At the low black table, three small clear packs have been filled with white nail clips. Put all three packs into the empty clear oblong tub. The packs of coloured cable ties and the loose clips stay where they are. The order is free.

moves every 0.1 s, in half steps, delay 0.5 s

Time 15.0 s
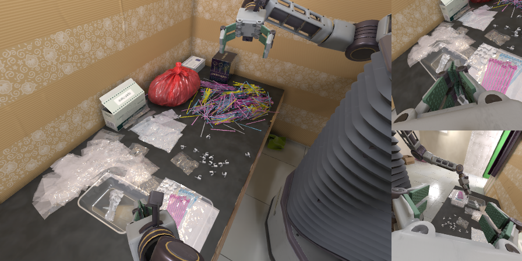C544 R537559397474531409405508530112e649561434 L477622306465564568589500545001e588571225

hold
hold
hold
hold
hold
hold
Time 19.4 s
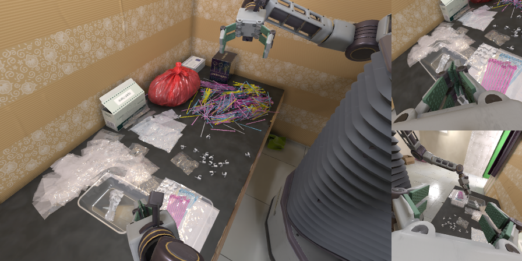C544 R537559397474531409405508530112e649561434 L477622306465564568589500545001e588571225

L488464508
L496480504
L500490502
hold
hold
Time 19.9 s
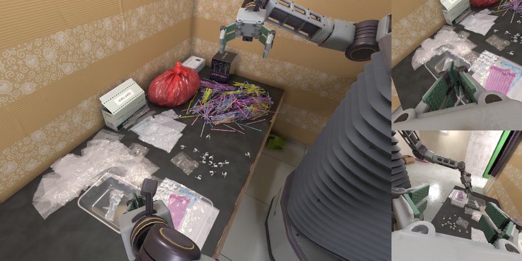C544 R537559397474531409405508530112e649561434 L474613308466566567589500545001e584569225

hold
hold
hold
hold
hold
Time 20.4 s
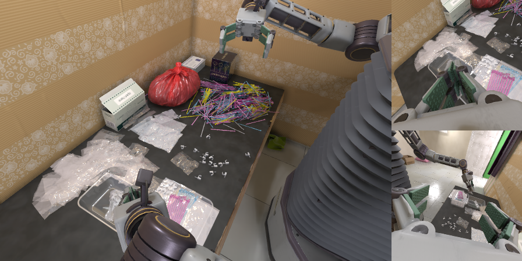C544 R537559397474531409405508530112e649561434 L473611308466567566589500545001e583568225

hold
hold
hold
hold
hold
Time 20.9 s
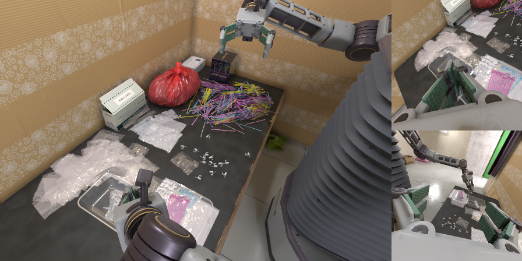C544 R537559397474531409405508530112e649561434 L473611308466567566589500545001e583568225

hold
hold
hold
hold
hold
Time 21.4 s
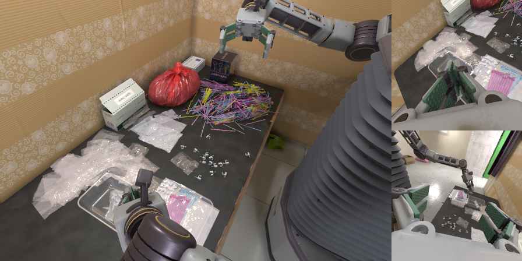C544 R537559397474531409405508530112e649561434 L473611308466567566589500545001e583568225

hold
hold
hold
L488500508498500500500
L472504516
